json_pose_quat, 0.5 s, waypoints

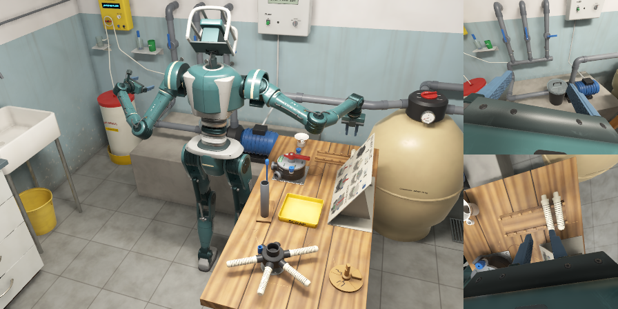R 271 -654 975, 19 1 -98, 3 -100 -1, 33. L 213 536 1143, 97 -11 -20, -16 -94 -28, 110. Base. Camera -1619 -762 2058, 77 32 -55, 36 -93 -4
{"right": {"position": [0.271, -0.654, 0.975], "rotation": [0.005, -0.995, -0.012, -0.095], "gripper": 0.033}, "left": {"position": [0.213, 0.536, 1.143], "rotation": [0.058, -0.758, 0.156, -0.630], "gripper": 0.110}, "base": [0.000, 0.000, 0.000]}

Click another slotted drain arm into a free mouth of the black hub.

{"right": {"position": [0.303, -0.720, 0.842], "rotation": [0.005, -0.995, -0.013, -0.096]}}
